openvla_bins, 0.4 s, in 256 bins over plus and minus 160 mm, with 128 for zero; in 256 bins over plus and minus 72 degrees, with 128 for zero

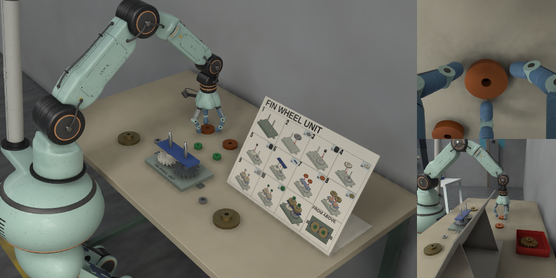R -3 -48 1969, -2 85 53, 78 -32 54, 63, tips 0 -39 147, 34 20 147, -34 20 147. Base. Camera 1883, 1 -84 -54

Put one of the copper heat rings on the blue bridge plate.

128 133 131 128 128 128 68 128 132 128 125 126 128 132 126 128 128 128 128
